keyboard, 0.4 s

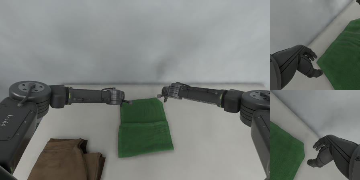R 187 624 479, 0 100 0, -1 0 100, 40, tips 12 14 105, 18 66 105, 3 66 106, -11 66 102, -24 68 92. L -81 627 444, 0 100 0, -6 0 -100, 40, tips 12 -13 105, 18 -65 105, 3 -66 106, -11 -66 102, -24 -68 92. Base. Head 0 49. Camera 1499, 0 75 66, 100 0 0

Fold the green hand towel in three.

R> f12 s1 L> f12
